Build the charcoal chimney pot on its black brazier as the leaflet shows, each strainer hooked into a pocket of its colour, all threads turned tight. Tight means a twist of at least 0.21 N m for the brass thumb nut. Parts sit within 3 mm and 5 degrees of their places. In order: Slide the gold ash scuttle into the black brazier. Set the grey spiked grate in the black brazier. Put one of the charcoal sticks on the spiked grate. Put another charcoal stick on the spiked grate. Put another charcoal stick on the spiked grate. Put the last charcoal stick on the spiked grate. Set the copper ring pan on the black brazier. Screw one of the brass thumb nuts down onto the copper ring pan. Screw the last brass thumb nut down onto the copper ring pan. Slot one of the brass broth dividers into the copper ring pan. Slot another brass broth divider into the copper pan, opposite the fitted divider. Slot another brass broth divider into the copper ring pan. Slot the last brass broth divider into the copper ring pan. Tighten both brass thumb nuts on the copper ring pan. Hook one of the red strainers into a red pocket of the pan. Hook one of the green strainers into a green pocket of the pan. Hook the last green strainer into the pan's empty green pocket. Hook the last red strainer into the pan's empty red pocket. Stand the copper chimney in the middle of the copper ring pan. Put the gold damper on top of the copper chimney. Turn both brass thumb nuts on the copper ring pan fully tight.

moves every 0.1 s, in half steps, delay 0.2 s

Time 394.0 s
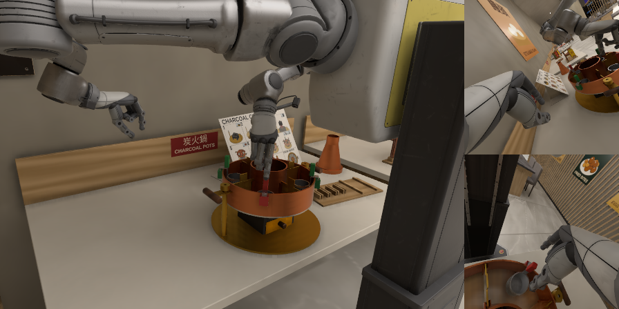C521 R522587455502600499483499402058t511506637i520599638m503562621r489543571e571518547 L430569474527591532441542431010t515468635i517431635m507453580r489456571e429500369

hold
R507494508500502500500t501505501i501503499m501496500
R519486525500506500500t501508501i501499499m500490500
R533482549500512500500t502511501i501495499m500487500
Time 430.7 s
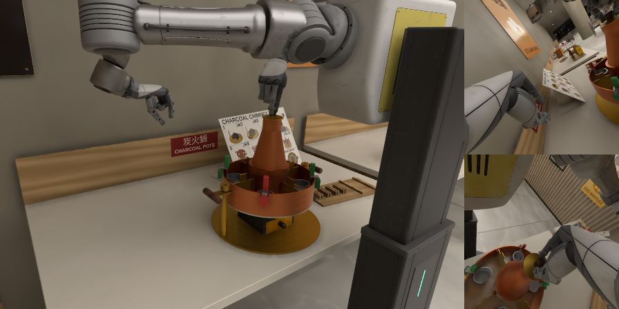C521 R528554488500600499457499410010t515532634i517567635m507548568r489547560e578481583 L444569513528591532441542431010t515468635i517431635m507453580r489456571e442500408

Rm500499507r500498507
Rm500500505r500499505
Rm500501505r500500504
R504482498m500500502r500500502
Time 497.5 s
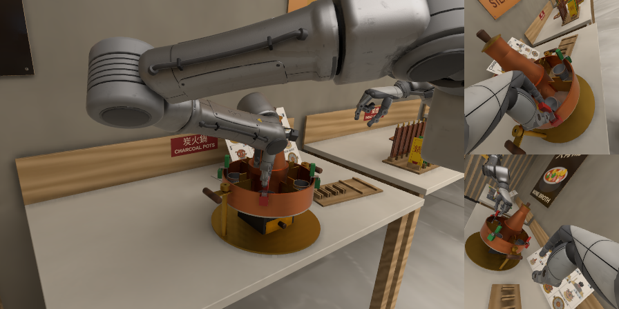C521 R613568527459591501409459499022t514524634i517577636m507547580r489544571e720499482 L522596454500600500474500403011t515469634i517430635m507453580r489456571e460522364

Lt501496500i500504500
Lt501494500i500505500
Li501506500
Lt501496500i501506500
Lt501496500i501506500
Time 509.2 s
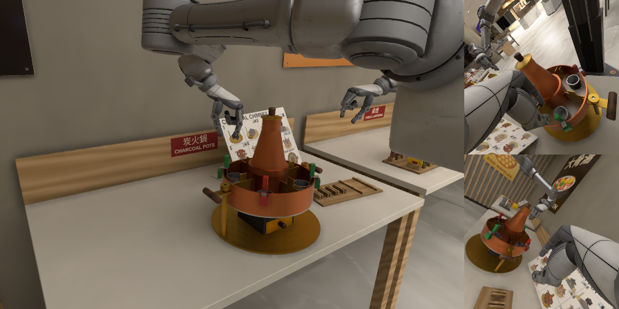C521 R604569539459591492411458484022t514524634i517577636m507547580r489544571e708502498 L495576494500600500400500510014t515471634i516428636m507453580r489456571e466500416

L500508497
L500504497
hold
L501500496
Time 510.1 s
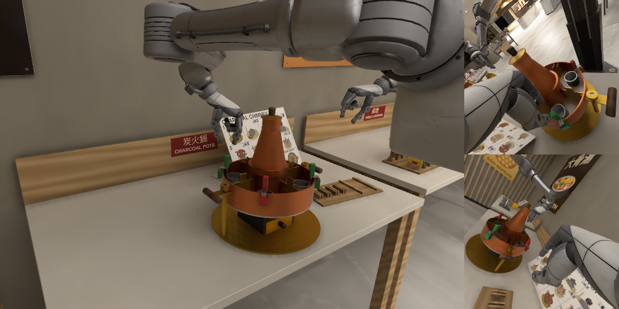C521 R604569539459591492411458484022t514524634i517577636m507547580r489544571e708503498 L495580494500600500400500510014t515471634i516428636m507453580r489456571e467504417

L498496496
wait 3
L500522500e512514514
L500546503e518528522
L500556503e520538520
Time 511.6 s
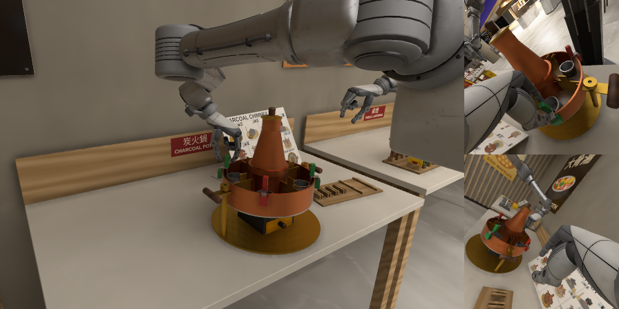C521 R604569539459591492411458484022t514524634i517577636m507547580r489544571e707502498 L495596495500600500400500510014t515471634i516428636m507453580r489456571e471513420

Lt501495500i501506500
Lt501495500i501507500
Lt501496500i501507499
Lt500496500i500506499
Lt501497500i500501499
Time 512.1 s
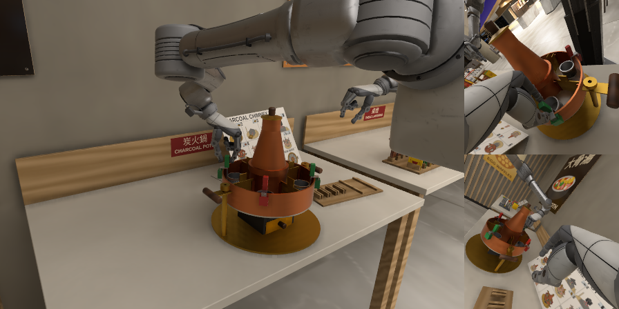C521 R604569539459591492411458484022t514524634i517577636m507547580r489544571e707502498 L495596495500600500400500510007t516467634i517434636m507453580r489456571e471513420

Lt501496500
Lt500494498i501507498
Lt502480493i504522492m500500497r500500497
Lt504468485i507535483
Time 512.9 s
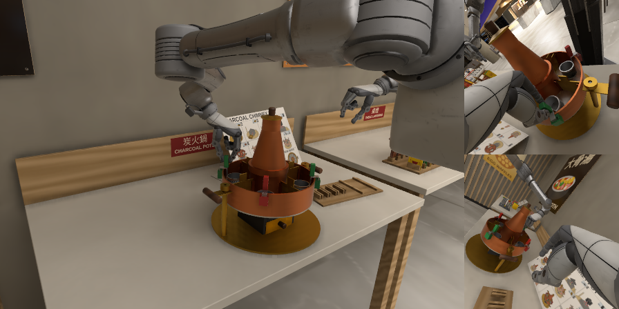C521 R604569539459591492411458484022t514524634i517577636m507547580r489544571e707502498 L495596495500600500400500510000t517462634i517439635m507453577r489456568e471513420

L500482497t504464482m500500497r500499497
L500466497500502500500t504464482m500500497r500499497
L501448496500504500500t504464482m500500497r500499497
L499428494500506500500t504464482m500500497r500499497e496456502
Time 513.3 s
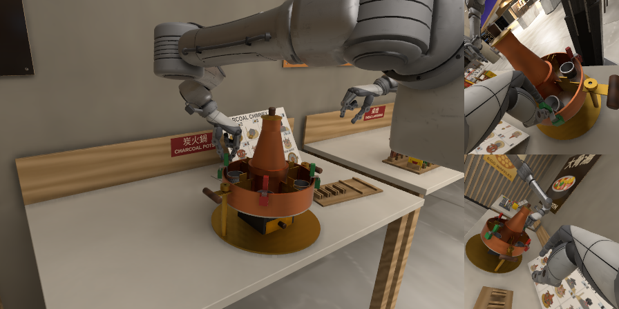C521 R604569539459591492411458484022t514524634i517577636m507547580r489544571e707502498 L495594495500600500401500510000t517462634i517439635m507452573r489456564e470513420

L502414494500506500500t504464482m500500497
L502416494500506500500t504464482m500500497r500499498
L503432492500506500500t504464482m500499498r500499499
L502458491500504500500t504464482
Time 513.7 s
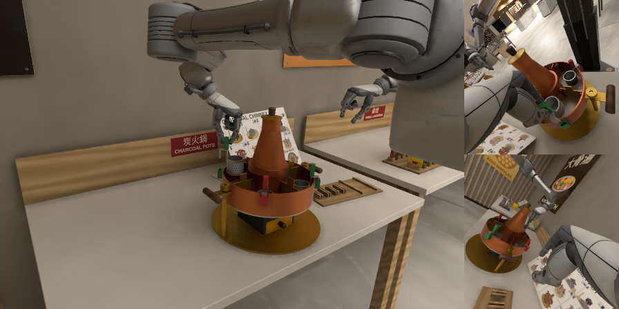C521 R604569539459591492411458484022t514524634i517577636m507547580r489544571e707502498 L495578494500600500401500514000t517462634i517439635m507452570r489454561e468504419

L502486491498504499500t504464482
L502506494t504464482
L501516496t504464482
L501516496t504464482
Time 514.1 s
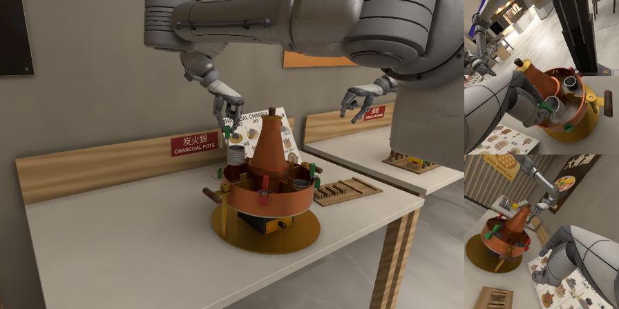C521 R604569539459591492411458484022t514524634i517577636m507547580r489544571e707502498 L495572493500600500402500517001t517462634i517439635m507451568r489454560e467499417

L501510496t504464482
L500504497t504464482
Lt504464482
Lt504464482
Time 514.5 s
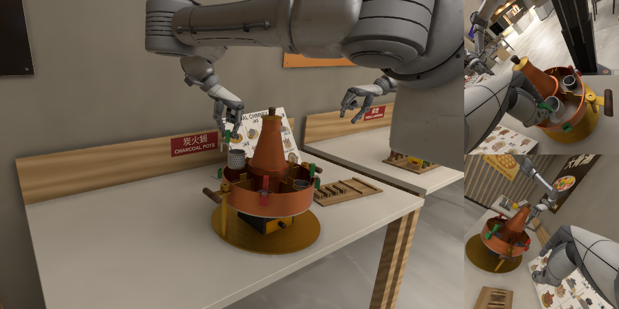C521 R604569539459591492411458484022t514524634i517577636m507547580r489544571e707502498 L496575493500600500402500517001t517462634i517439635m507451568r489454560e467501418

Lt504464482
L501502496502500501500t504464482e505498509
L500522497502496504500t504464482e505506506
L499542502502492504500t504464482e508520509
L499558502500494503500t504464482
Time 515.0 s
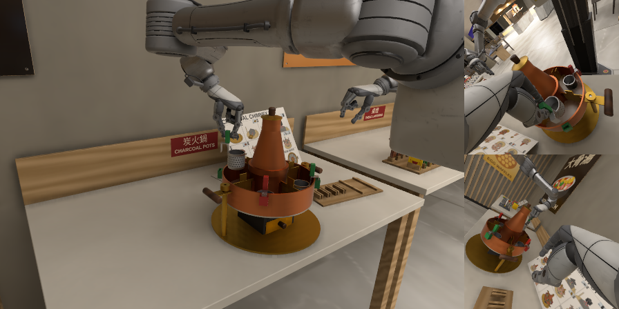C521 R604569539459591492411458484022t514524634i517577636m507547580r489544571e708503498 L496575493500600500402500517001t517462634i517439635m507451568r489454560e468501418

L498564499t504464482
L501556496t504464482
L501540496t504464482
L501532496t504464482
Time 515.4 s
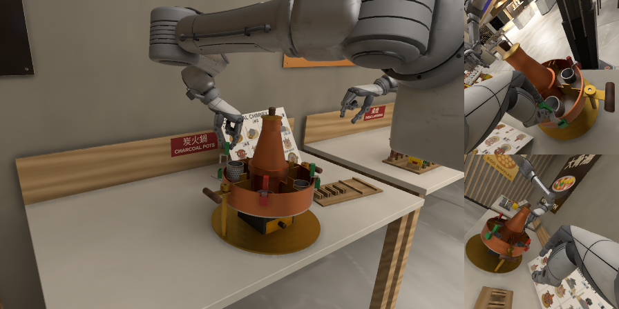C521 R604569539459591492411458484022t514524634i517577636m507547580r489544571e707502498 L495587494498600500401498514001t517462634i517439635m507451568r489454560e469507419

L501526496t504464482
L500516497t504464482
Lt504464482
Lt504464482
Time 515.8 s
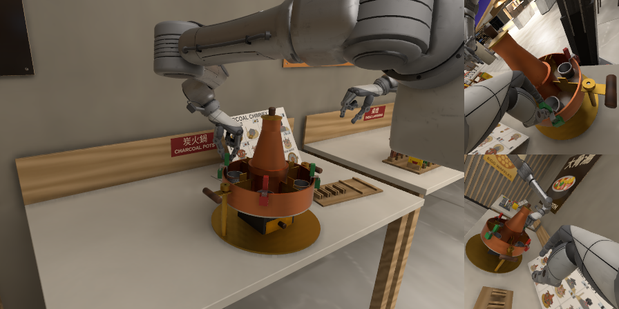C521 R604569539459591492411458484022t514524634i517577636m507547580r489544571e707502498 L496595494498600500401498514001t517462634i517439635m507451568r489454560e471512420

Lt504464482
Lt504464482
L499498494t502474489i505527487
L499502494t500492497i501508497
L500504497t500501500i500499500
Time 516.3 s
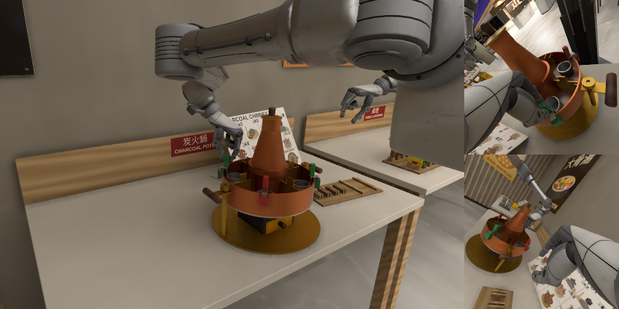C521 R604569539459591492411458484022t514524634i517577636m507547580r489544571e707502498 L495596494497600500401497514001t517462634i517439635m507451568r489454560e471513420

hold
Li500499500
Lt500500499
L501494496t500502500i500497500e504494505
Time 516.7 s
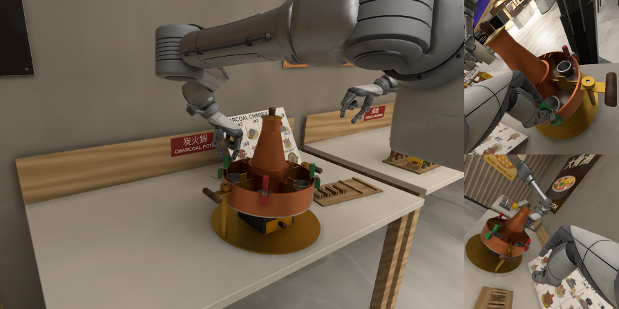C521 R604569539459591492411458484022t514524634i517577636m507547580r489544571e707502498 L495596494497600500401497514004t516464634i517437635m507451568r489454560e471513420

L501478496t499504500i499496500e501484506
L500462497
L498458496m500500502r500501504
L501462496m500502507r500503507
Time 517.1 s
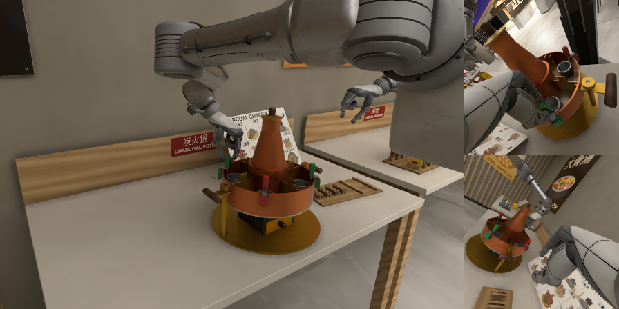C521 R604569539459591492411458484022t514524634i517577636m507547580r489544571e707503498 L495595494497600500401497514007t516466634i517434635m507451568r489454560e471511420

L500474497i500499500m500501505r500503507
L500484497m499501508r500501506
Lr500500504
L500494497m500500506r500500503
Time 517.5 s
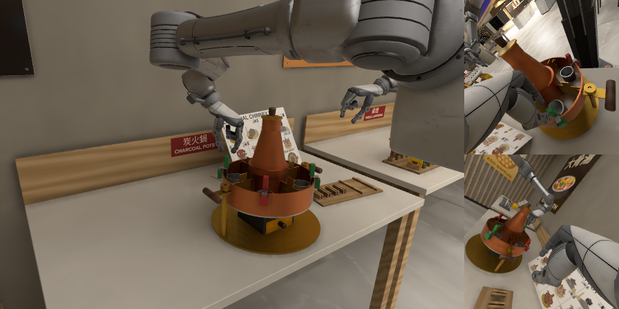C521 R604569539459591492411458484022t514524634i517577636m507547580r489544571e707502498 L495587494497600500401497514010t516468634i516432635m507453573r489456566e469507419

Lm500500502r500500502
Lm500500502
hold
hold
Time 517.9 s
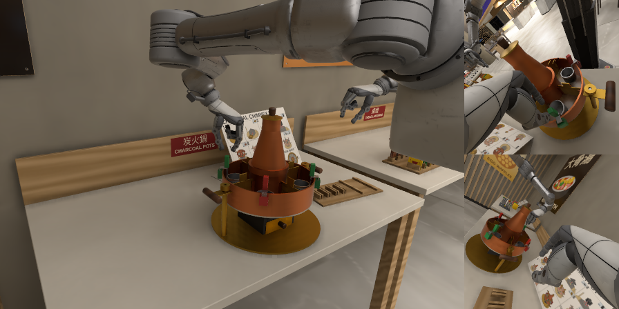C521 R604569539459591492411458484022t514524634i517577636m507547580r489544571e707502498 L495586494497600500401497514010t515468634i517431635m507453579r489457571e469507419

L496482492500492497500t500503500i500497500
L493462487501484493500t499506500i500493500
L484444475500476490500t498509500i499490500e469470458
L477438464500470487500t498509500i499490500e461466442
L467440454501466486500e457468428
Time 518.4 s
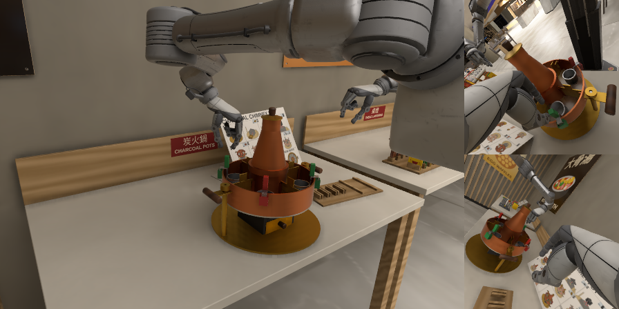C521 R604569539459591492411458484022t514524634i517577636m507547580r489544571e707502498 L495583493499600500400499508014t515471634i517428635m507453580r489456571e467505416

L462450445501466486500
L455460437503466487500
L453470433504466485500
L453478430504464485500e469490400
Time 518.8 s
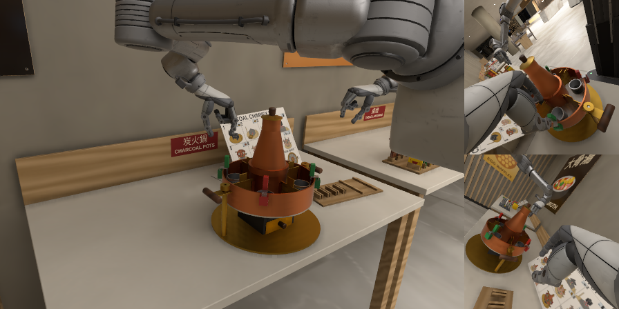C521 R604569539459591492411458484022t514524634i517577636m507547580r489544571e708503498 L490572486507600501401507488027t514479634i516419635m507453580r489456571e457498400

L451486429504466485500e478490402
L451492429505466486500e483494401
L451498429505466486500e489496403
L451498429507466488500
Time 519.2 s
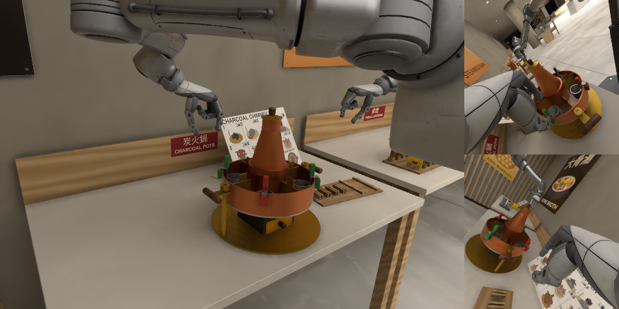C521 R604569539459591492411458484022t514524634i517577636m507547580r489544571e707503498 L479566471517598508410519461028t514480634i516418635m507453580r489456571e450494378

L453502428509466489500
L453500428509466489500
L453500428509466489500
L453502428510466490500e516502408
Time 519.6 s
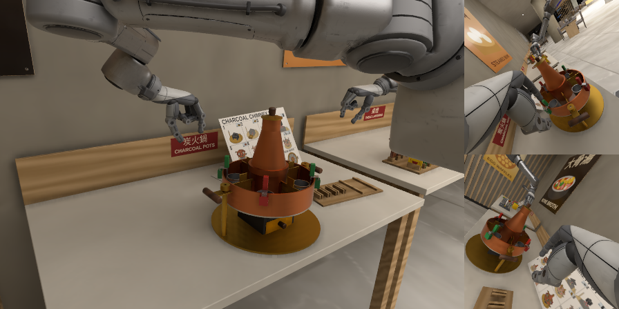C521 R604569539459591492411458484022t514524634i517577636m507547580r489544571e707503498 L469566457522596518425528441028t514480634i516418635m507453580r489456571e449493355

L457504431510468490500e518510415
L464508442508474493500e517512432
L473512456506480495500e515516448
L484512475505486496500e509518469
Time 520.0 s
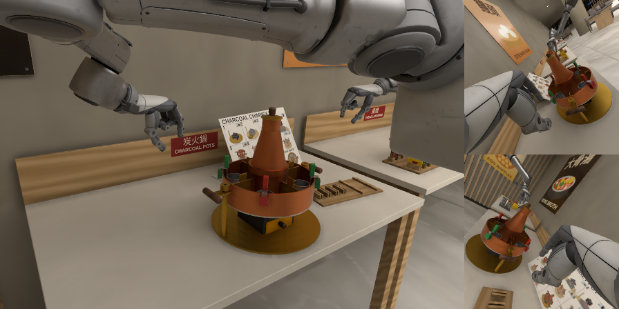C521 R604569539459591492411458484022t514524634i517577636m507547580r489544571e707503498 L460566444523593529442537428028t514480634i516418635m507453580r489456571e452493335

L491510485504492498500
hold
L500502497500498500500
hold
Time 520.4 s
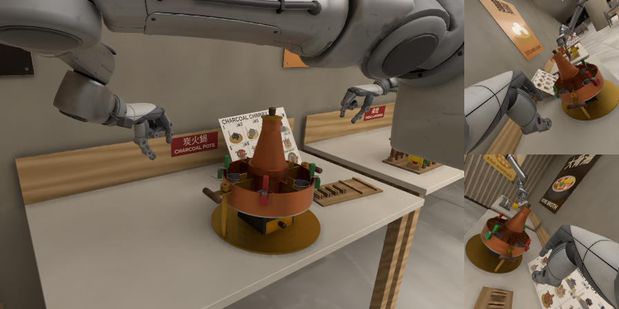C521 R604569539459591492411458484022t514524634i517577636m507547580r489544571e707502498 L455568436522591537454542422028t514480634i516418635m507453580r489456571e455495327

L502498497
hold
hold
hold
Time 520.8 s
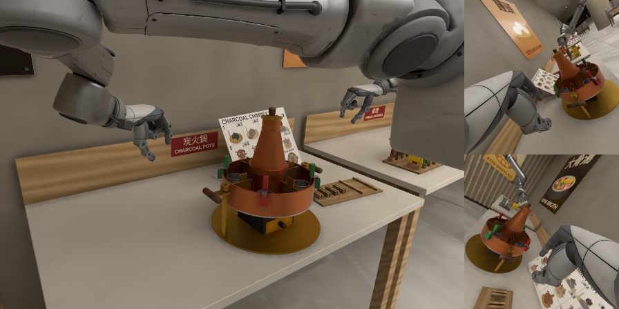C521 R603569539459591492411458484022t514524634i517577636m507547580r489544571e707502498 L455569436521591537454542422028t514480634i516418635m507453580r489456571e455495327

hold
L503500500
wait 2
L501498498
hold
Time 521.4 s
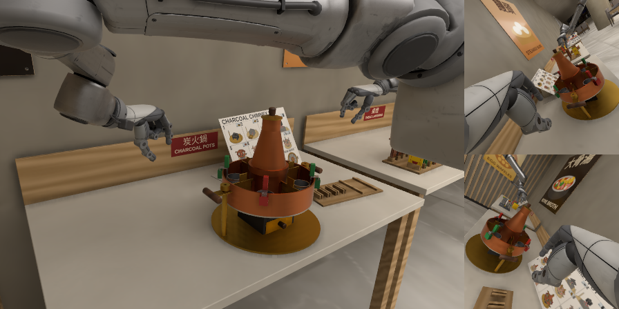C521 R603569539459591492411458484022t514524634i517577636m507547580r489544571e707502498 L455569436521591537454542422028t514480634i516418635m507453580r489456571e455495327

hold
hold
hold
hold
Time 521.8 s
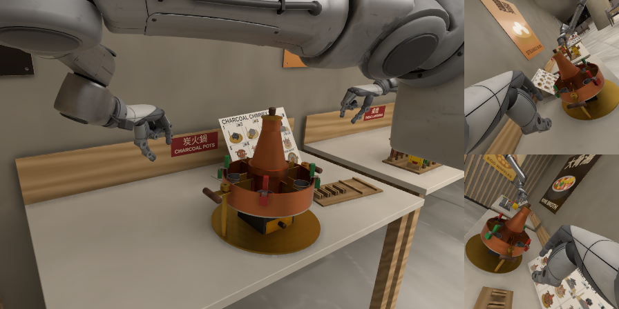C521 R603569539459591492411458484022t514524634i517577636m507547580r489544571e707502498 L455569437521591537454542422028t514480634i516418635m507453580r489456571e455495327

hold
hold
hold
hold
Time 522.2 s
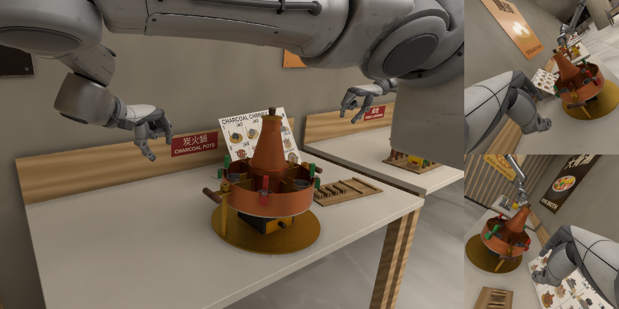C521 R603569539459591492411458484022t514524634i517577636m507547580r489544571e707502498 L455569437521591537454542422028t514480634i516418635m507453580r489456571e455495327

done
